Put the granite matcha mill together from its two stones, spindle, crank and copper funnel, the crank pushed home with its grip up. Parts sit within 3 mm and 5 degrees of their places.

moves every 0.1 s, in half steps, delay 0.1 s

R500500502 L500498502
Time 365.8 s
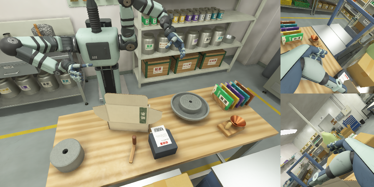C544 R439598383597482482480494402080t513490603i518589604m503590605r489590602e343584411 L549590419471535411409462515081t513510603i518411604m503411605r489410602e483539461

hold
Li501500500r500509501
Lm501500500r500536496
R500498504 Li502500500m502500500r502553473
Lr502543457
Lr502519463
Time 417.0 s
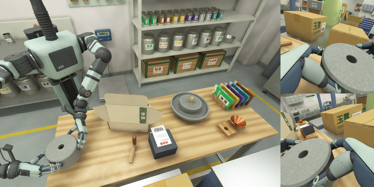C544 R407666309548548574584501445080t509484601i520592603m506591605r491534555e323610339 L421668330455550426415500552081t507518599i520408603m506410605r492466555e450602428

R523464539i505472506 L478452485t530460505
R525444543500494496500t524536505i505471506m500490502 L481432488493502505500i503529506m501512502
R527422546m500490501 L485410490t530461505
R529410546500494496500i505471505 L485396494
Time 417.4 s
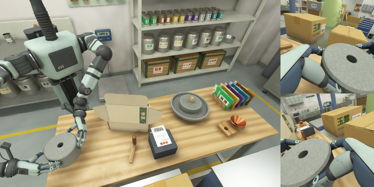C544 R407661310548548574583502445080t509483600i520591603m506590605r491534555e322607340 L422662330455550426415500553081t508519599i520408603m506410605r492466555e451599429

R529398546500494496500i505471505 L487388492495502505500t530460505
R528396548 L487386492t530460505i503529506m501511501
R530394548500494498500m500493501 L489382493
R528392548500494498500t524538505i505472504m500494501 L489382493493502507500i503530506
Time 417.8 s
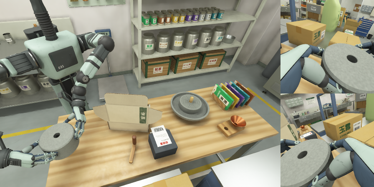C544 R410643312549547573583502444080t510482600i520589604m506588605r491534555e317598341 L425644332454550427415500553081t509520599i520409604m506411606r492466555e454588435

R528392550 L489380493495504507500t530460505
R528392550500496496500m500495501 L489380495m501510501
R532392554500496498500i505472504 L490382499t530459505i503530505
R535394559i505472504m500496501 L494386503495504505500m501508501
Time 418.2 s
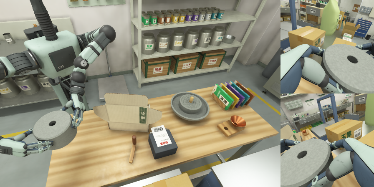C544 R412624314550546573582503442080t511481600i520589604m506587606r491534555e315591344 L428625334452550428416499554081t510521599i520410604m506412606r492466555e456577442

R542398566498496498500t523538506i505472504 L501388510
R548402572i505472504m500497501 L506394515
R553408579498496498500i505473504m500497500e522470505 L512400522495504505500
R558416584498496498500t523538506i506473504m500498500 L517406528t529458505i503531505m501507501
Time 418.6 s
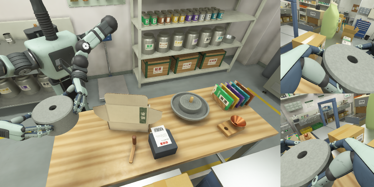C544 R419606319551546573581504441080t511481599i519589604m505587606r491534555e315583346 L434607340451550429417498556081t510521599i520410604m506412606r492466555e459568451

R566426590498496498500i506474504 L524416533495504505500m501507500
R571434595498496498500i506475504 L530426538496506503500i503531504m501506500
R575446600498496498500t523538506i506475504m500499500 L531438542496506503500e519498543
R574454602498498498500i506476504 L533446544e521504541
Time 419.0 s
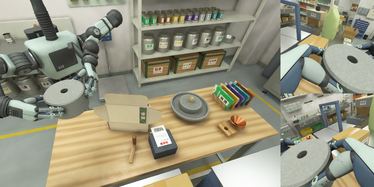C544 R430595330552546572580506440080t511481599i520589604m505588606r491534555e320577347 L446596350448550431419496558081t510521599i520410604m505412605r492466555e464564465

R574464604m500499500 L535456546496504503500m501506501
R576470604498496496500i507477504m500499500 L535464546496506503500t528458504i503533504
R576476606498498496500m500501500 L535470546m501506501
R576478606498498496500i507478504 L535470546496504502500t528459504i503534504m501506501
